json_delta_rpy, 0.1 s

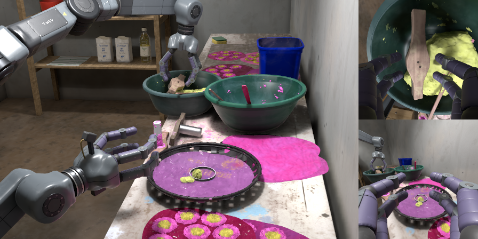R 480 164 927, 53 85 6, 85 -53 0, 48, tips 22 -34 176, 22 34 175, -22 34 176, -22 -33 176. L 434 869 861, -19 1 -98, 98 -4 -19, 67, tips 22 43 176, 22 -43 176, -22 -43 176, -22 43 176. Camera 749 -736 1380, -18 90 -39, 98 18 -4

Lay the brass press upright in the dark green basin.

{"left": {"position": {"x": -0.9, "y": -0.1, "z": -4.7}}}
